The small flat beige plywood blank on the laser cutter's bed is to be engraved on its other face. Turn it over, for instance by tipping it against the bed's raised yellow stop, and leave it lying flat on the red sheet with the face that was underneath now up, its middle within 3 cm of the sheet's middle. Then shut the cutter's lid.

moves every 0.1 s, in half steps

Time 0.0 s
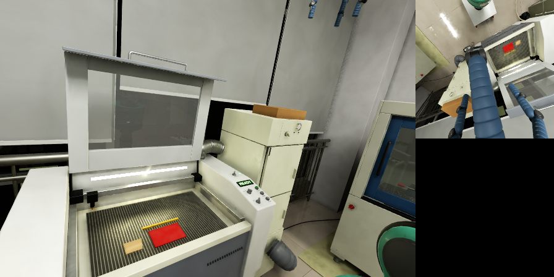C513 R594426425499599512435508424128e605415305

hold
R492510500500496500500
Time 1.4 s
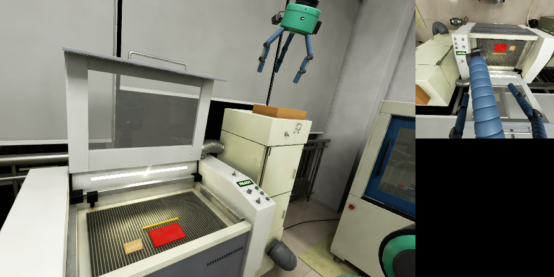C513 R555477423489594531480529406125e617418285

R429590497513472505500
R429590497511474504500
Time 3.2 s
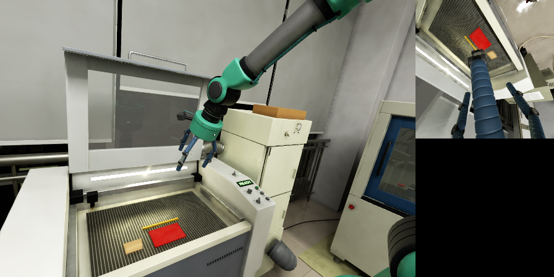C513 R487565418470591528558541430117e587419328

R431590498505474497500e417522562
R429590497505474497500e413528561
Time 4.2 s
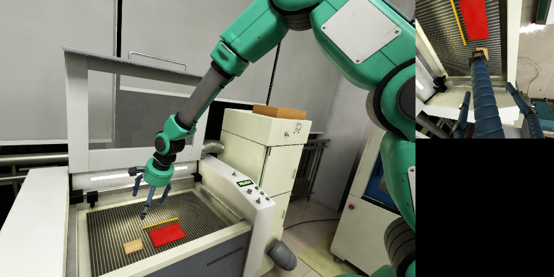C513 R453615417474595518589530466114e540443357

R454604505502476490500e419574542
R459606508502476492500e424578541
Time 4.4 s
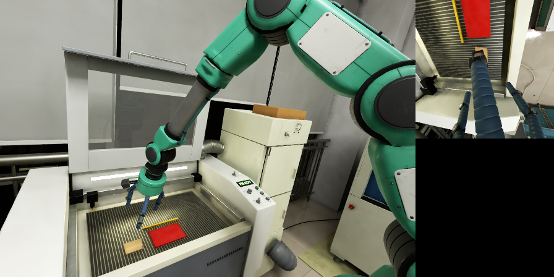C513 R448626417477596516593527475114e531451361

R465608509502474492500e430580540
R473606513501474494500e436582540
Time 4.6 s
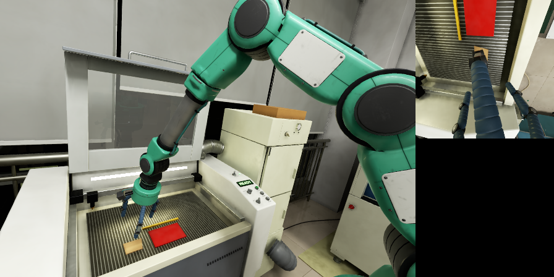C513 R444638418479597514596523484114e524460366

R479606514503476495500e443580537
R485590513505480497500e456570534
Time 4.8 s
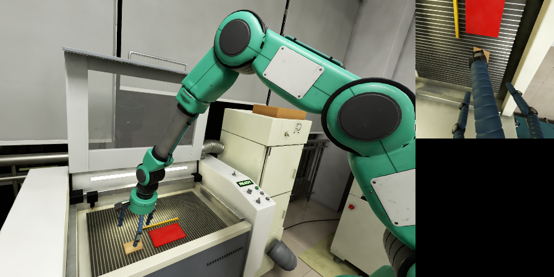C513 R442649419480597513597521493114e517468370

R489570512502484498500e466554523
R496544507502490498500
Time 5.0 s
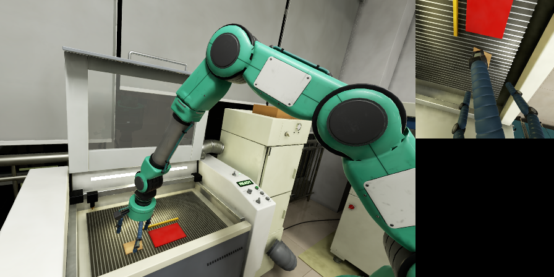C513 R441656420480597513598520498114e513475373

hold
R500502500
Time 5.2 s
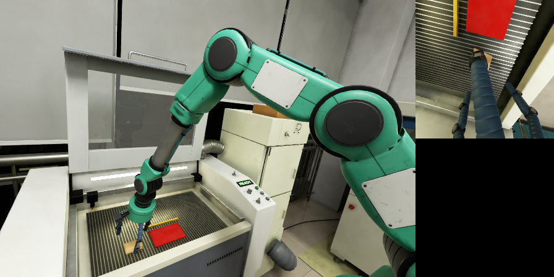C513 R441657420480597513598520499114e512476373

hold
R500500500500500500496
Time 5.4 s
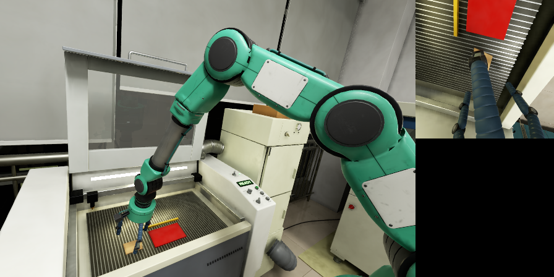C513 R441657421480597513598520499114e512476373

R502504498495500495500
R504514499488500487493
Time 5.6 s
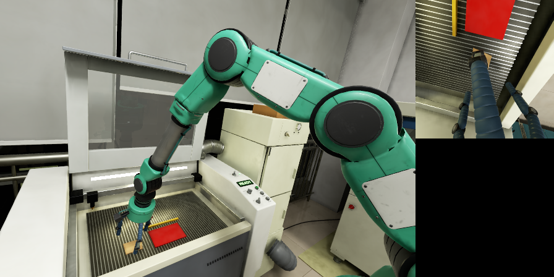C513 R442657420483598511598518498114e512477374

R506528499478500479500
R509536496471500471491
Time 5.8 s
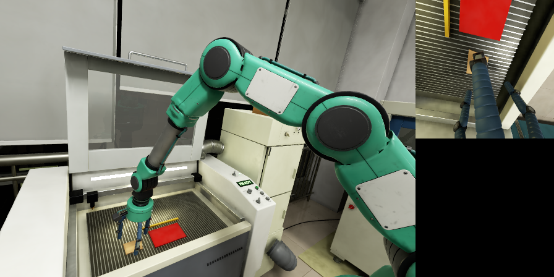C513 R442661420491600502600509497105e510481376

R509536494471498471500
R508534493475498474500
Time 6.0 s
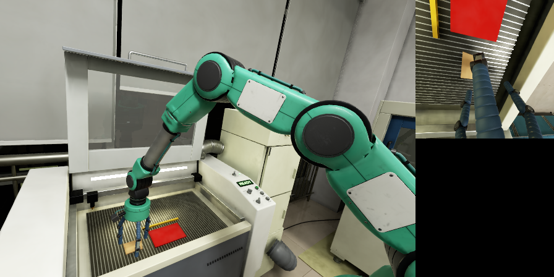C513 R443665419502600492600498498105e507488380

R505532495483498484500
R502536498491500492500
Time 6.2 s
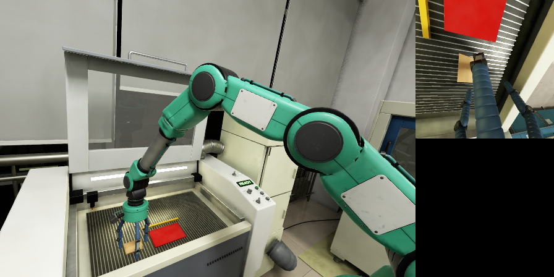C513 R444668419507599486600492499105e504494383

R502528500
hold
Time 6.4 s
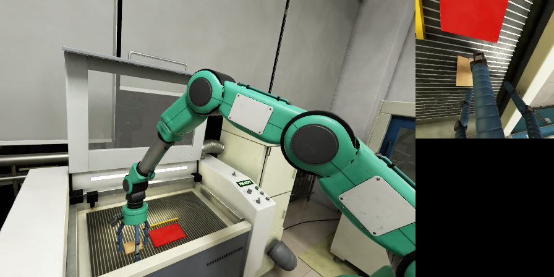C513 R444671419508599486600491498105e503498384

R500500500
hold
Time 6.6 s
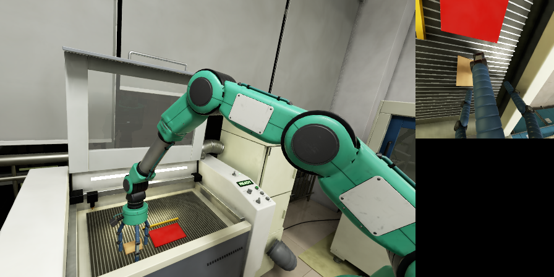C513 R444671419508599486600492498105e503498384

hold
R502502500
R502508498
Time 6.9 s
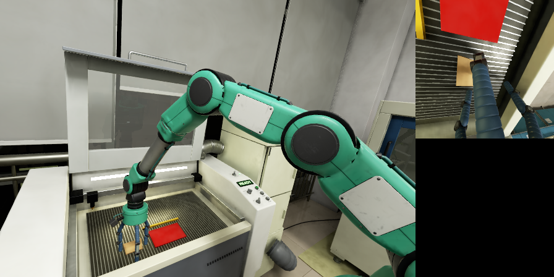C513 R444671419508599486600492498105e503498384

R502512498
R500512498
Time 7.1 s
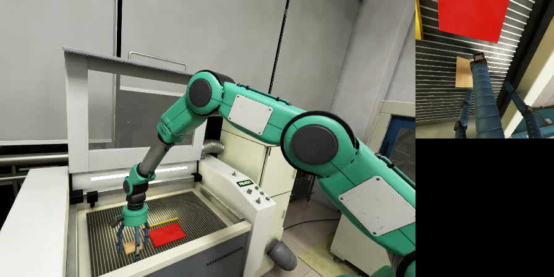C513 R444673419508599486600492498105e503499384

R500500500
hold
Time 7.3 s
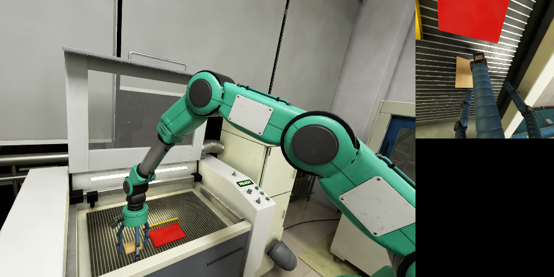C513 R444673419508599486600492498105e503499384

hold
hold
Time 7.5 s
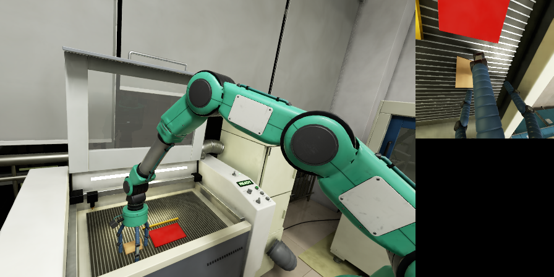C513 R444673419508599486600492498105e503499384

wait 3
R500496500
R500494500500500500490
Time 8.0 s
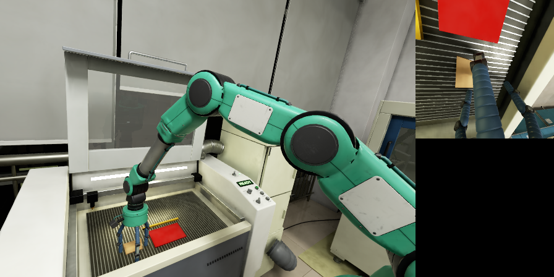C513 R444672419508599486600492498105e503499384

R500496500500500500476
hold
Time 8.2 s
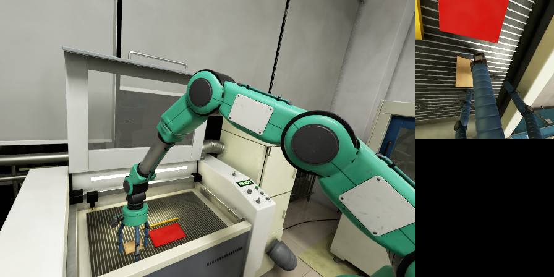C513 R444672419508599486600492498099e503498384

hold
hold
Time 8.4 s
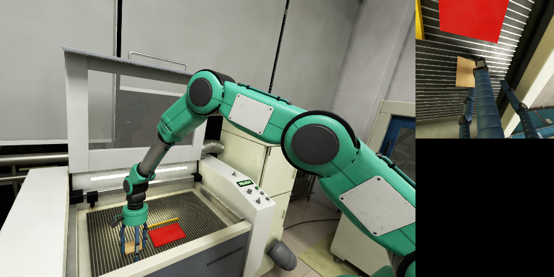C513 R444672419508599486600492498084e503498384

hold
hold
R500500500500500500496
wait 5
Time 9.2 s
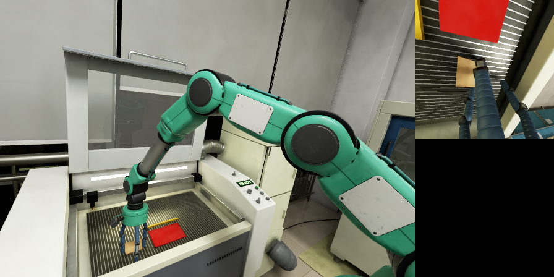C513 R444672419508599486600492498084e503498384

R502478498502496498500
R504458501504488499500
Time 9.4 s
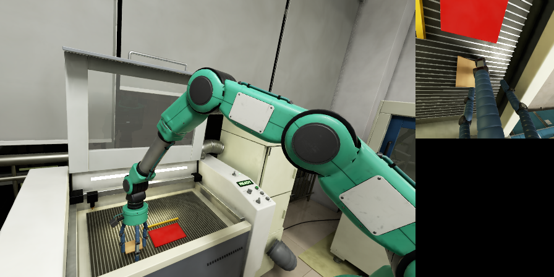C513 R444669419508599488600492500084e503497383

R508448512502468498500
R513458525498448498500
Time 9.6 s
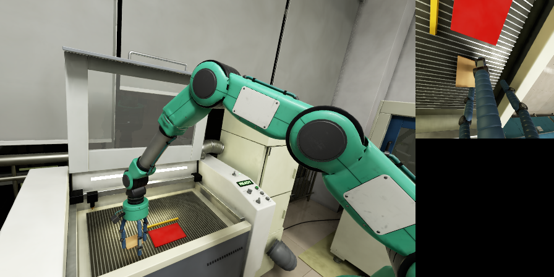C513 R445664420510599490599492515084e505493382

R514466538494436501500
R516470542491434506500
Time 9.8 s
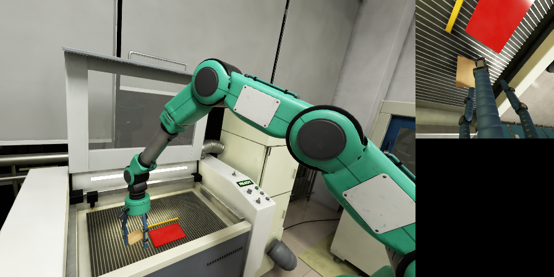C513 R447660425512599490592493539084e506492383

R516476548490432508500
R515482552489432506500
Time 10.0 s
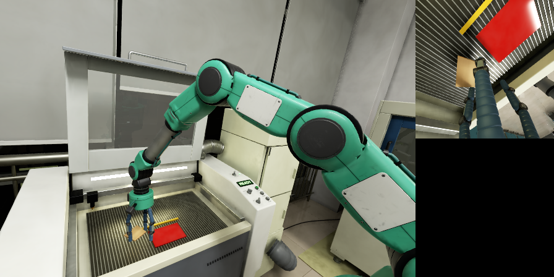C513 R449658430511599488579498561084e508491385

R515484554489432506500
R512488558488432508500
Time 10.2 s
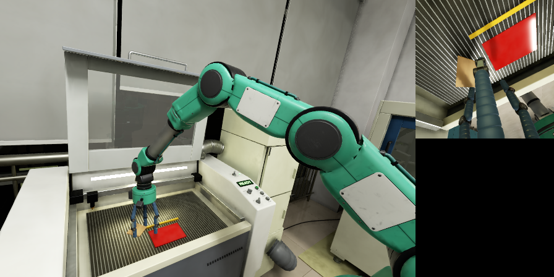C513 R450657436512598487562503579084e510492388

R513494556490430508500
R510498557494430511500
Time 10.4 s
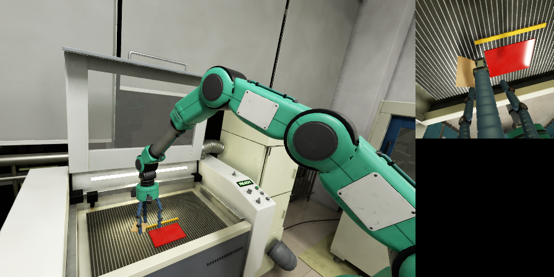C513 R451656442513598486539508592084e511494392

R506500557499432516500
R507500555504434519500
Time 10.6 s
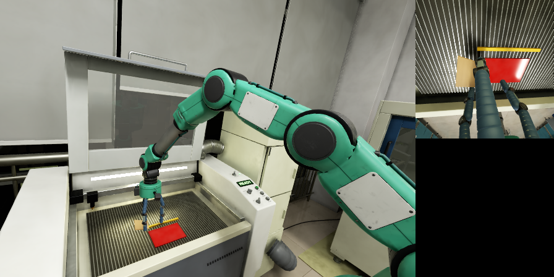C513 R452656448509599489514510598084e513495394

R506500550510434521500
R505500546516436522500
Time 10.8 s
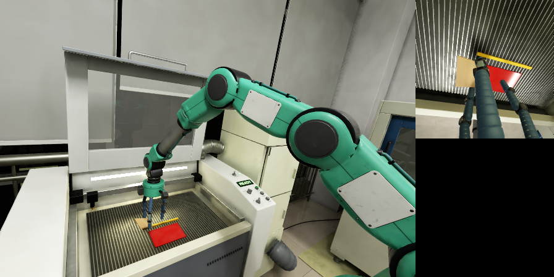C513 R452656454504600494489506599084e515493396

R503500542522436523500
R500498539526438522500
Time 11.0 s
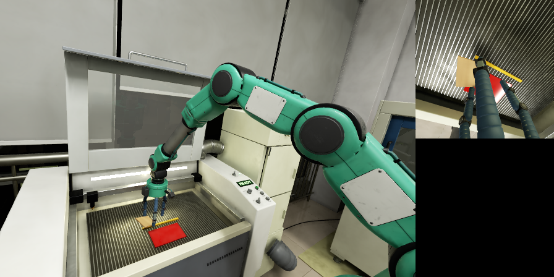C513 R453657458495600502466496594084e518490396

R498496536532440521500
R501496533535444520500
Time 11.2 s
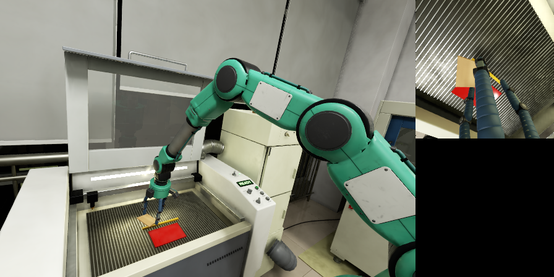C513 R452656462486598512447483583084e521487395

R503496525535450516500
R499494522536456514500
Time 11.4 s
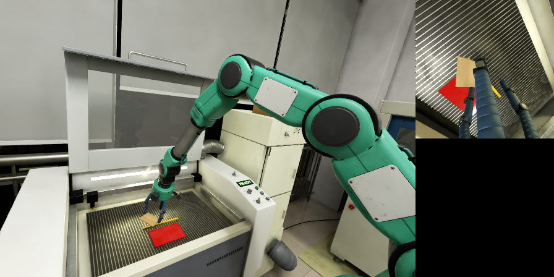C513 R453656465478595521435469569084e523484394

R499496516530464513500
R500496510523476507500
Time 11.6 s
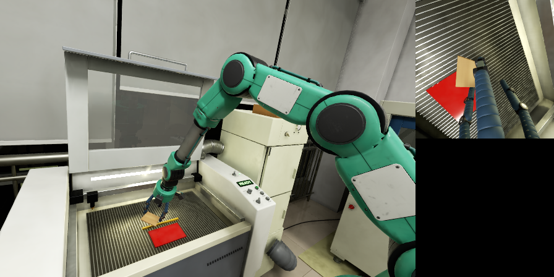C513 R453656466471592528428460557084e525483394

R500498508516484503500
R497498505514486503500
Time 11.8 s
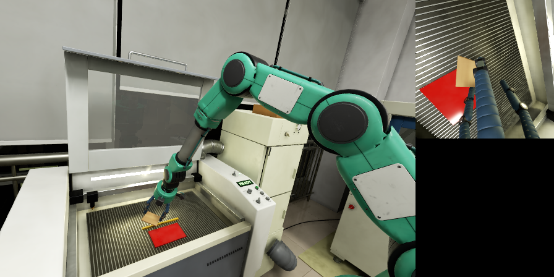C513 R452655467469590531426457551084e525483393

R501498506513486505500
R501496506513488505500
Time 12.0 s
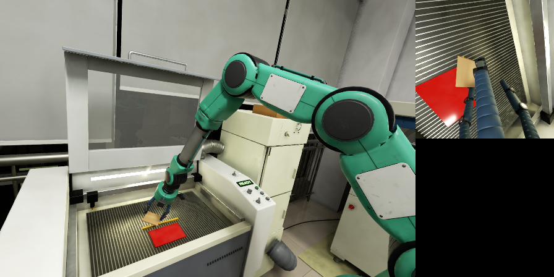C513 R452655468466588534424453545084e526483393

R501496506511486504500
R503500507511486504500
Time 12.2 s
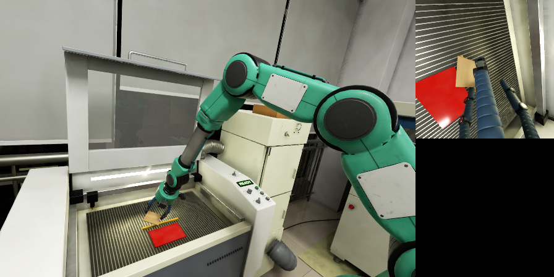C513 R452655469463586536422450539084e527483393

R501500506518484504500
R502498509524484503500
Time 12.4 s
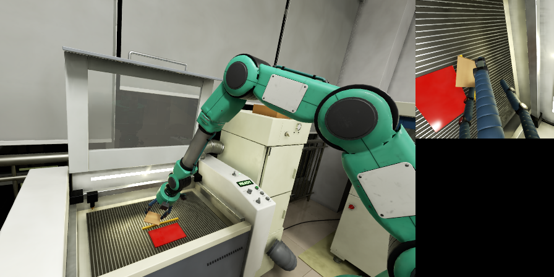C513 R452655469460582540421447530084e527484393

R502494511526484502500
R502496511526482502500
